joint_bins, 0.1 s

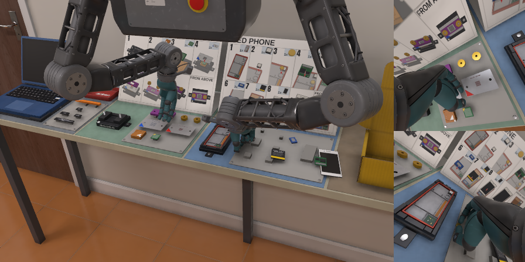R joints -30 32 -61 113 -52 -66 88, 123 -86 -3, 0 -1 -100, 100 -7 0, 1, tips 18 35 106, 19 56 108, 7 44 70, -10 40 63. L joints -36 15 -19 127 -6 -94 34, 153 193 54, -64 0 -77, -75 -24 62, 15, tips 15 -32 124, 21 -62 126, 4 -62 125, -12 -63 122. Torso joints 519. Camera -881 -403 743, 77 36 -54, 38 -92 -7

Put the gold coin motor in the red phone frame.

128 129 128 130 128 127 127 1 128 129 128 128 127 128 128 128 127 128 128 128 128 128 128 128 128 128 128 40 128 128 128 128 128 128 128 128 128 128 128 128 128
